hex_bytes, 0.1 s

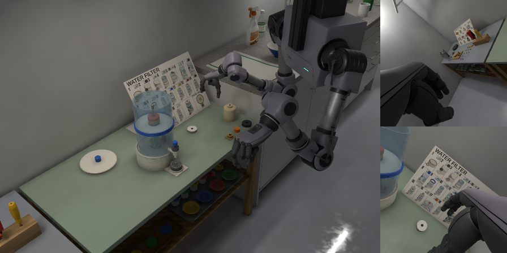R 75 962 1681, -6 100 -1, -80 -5 60, 78, tips 15 0 125, 25 93 126, 5 93 125, -11 40 66, -27 38 60. L 148 808 953, -15 93 -33, 91 26 32, 24, tips 15 -27 124, 22 -67 126, 5 -66 125, -11 -40 66, -27 -38 59. Base. Camera 1245, -2 57 82, 100 3 0

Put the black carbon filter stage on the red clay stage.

6FC7998B28137FD8C92F7800800800800800800800800800800800800800800800800800800800800800BE9800800800800800800800800800800800800800800800800800800
